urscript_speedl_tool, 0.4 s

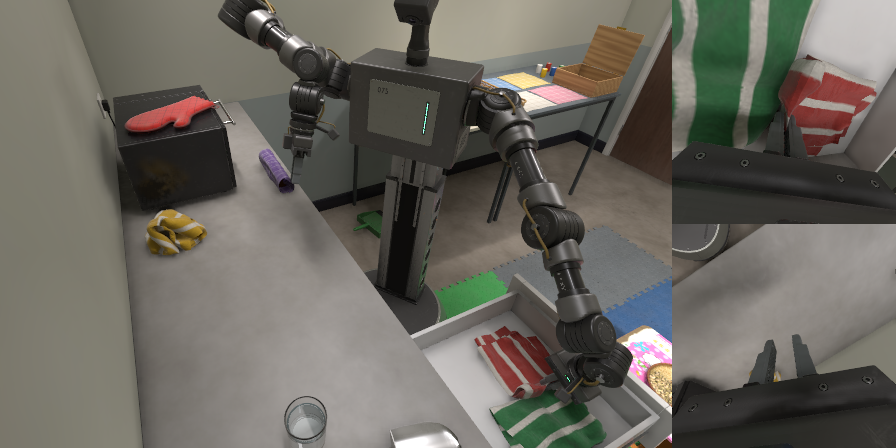R -109 578 921, -17 94 -29, 20 -26 -95, 24. L 529 929 522, -15 94 31, -41 -34 85, 4. Camera 1739, 0 63 78, 100 0 0

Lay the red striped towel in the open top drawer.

speedl(in_tool([0.000, 0.000, 0.000, 0.00, 0.00, 0.00]), a=5) # right
rq_move(200) # right
speedl(in_tool([-0.025, -0.004, 0.004, 0.00, 0.00, 0.00]), a=5) # left
rq_move(244) # left
